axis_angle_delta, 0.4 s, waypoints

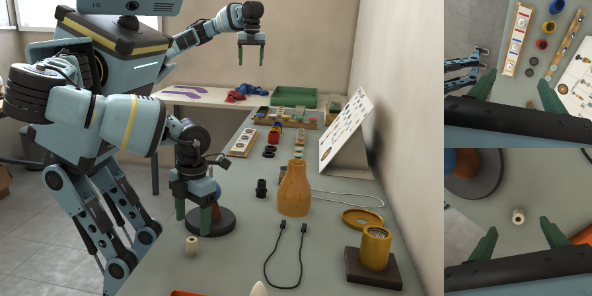R 461 -417 86, 0 1 -100, 86 -51 -1, 76. L 426 431 361, 1 0 -100, 100 8 1, 74. Base. Camera 709 -1115 529, -24 91 -33, 97 26 2

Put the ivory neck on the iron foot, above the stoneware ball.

right position: -0.1 -0.2 -6.6; rotation: -0.90 -0.43 -0.03 0.5; gripper: 5.5
left position: 0.0 0.0 0.0
base: 0.0 0.0 0.0
